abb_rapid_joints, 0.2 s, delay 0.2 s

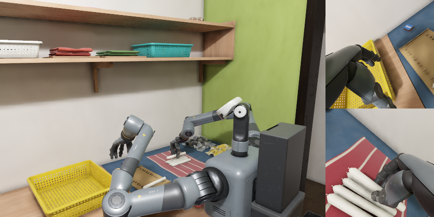R joints 116 74 -119 96 -93 46 -125, 622 -223 49, 0 0 -100, 99 -12 0, 13, tips 17 30 124, 25 60 125, 6 60 125, -14 59 121. L joints 44 76 -10 130 74 -98 53, 513 248 201, 0 0 -100, -100 0 0, 96, tips 17 13 122, 29 -106 123, 6 -107 125, -18 -107 121. Torso joints 464. Base. Camera -389 834 663, 72 -67 -20, -69 -73 -2
T_ROB_R: MoveAbsJ [115.6,74.4,-119.2,96.0,-93.4,45.7,-125.3], vmax, fine, tool0;
T_ROB_R: g_MoveTo 13.4;
T_ROB_R: Set_thumb [17.0,30.3,123.5];
T_ROB_R: Set_index [24.7,60.2,124.7];
T_ROB_R: Set_middle [5.6,60.1,124.9];
T_ROB_R: Set_ring [-13.7,59.1,120.8];
T_ROB_L: MoveAbsJ [44.2,76.4,-10.4,130.1,74.1,-97.6,53.4], vmax, fine, tool0;
T_ROB_L: g_MoveTo 96.0;
T_ROB_L: Set_thumb [16.9,12.7,121.9];
T_ROB_L: Set_index [29.1,-106.0,123.5];
T_ROB_L: Set_middle [5.6,-106.9,124.6];
T_ROB_L: Set_ring [-18.0,-107.0,121.0];
Set_torso [464.0];
Set_base [0.0,0.0,0.0];

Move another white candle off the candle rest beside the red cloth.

T_ROB_R: MoveAbsJ [115.1,74.2,-119.4,96.2,-93.9,45.1,-125.6], vmax, fine, tool0;
T_ROB_R: g_MoveTo 0.1;
T_ROB_R: Set_thumb [18.0,41.6,120.8];
T_ROB_R: Set_index [24.7,54.2,122.7];
T_ROB_R: Set_middle [5.6,57.6,123.4];
T_ROB_R: Set_ring [-13.6,56.9,119.6];
